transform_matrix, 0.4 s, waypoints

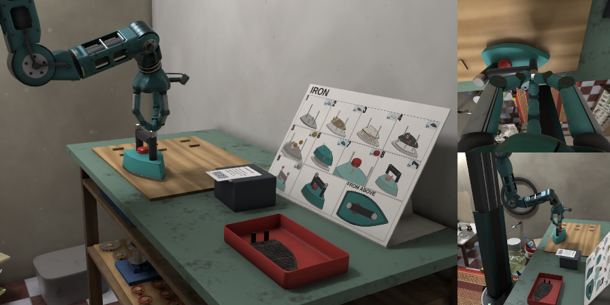R 401 143 152, 0 -1 -100, -38 -93 0, 5, tips 0 -14 153, 8 4 150, -7 4 150. Base. Camera 238 -1181 440, 26 93 -26, 96 -27 1
matrix: 0.925 -0.379 0.003 0.401 -0.379 -0.925 -0.006 0.143 0.005 0.004 -1.000 0.152; gripper: 0.005; thumb: 0.000 -0.014 0.153; index: 0.008 0.004 0.150; middle: -0.007 0.004 0.150
base: 0.000 0.000 0.000

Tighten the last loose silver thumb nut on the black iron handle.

matrix: 0.622 -0.783 0.000 0.400 -0.783 -0.622 0.001 0.144 -0.001 -0.001 -1.000 0.154; gripper: 0.021; thumb: 0.000 -0.015 0.153; index: 0.018 0.010 0.156; middle: -0.019 0.011 0.156
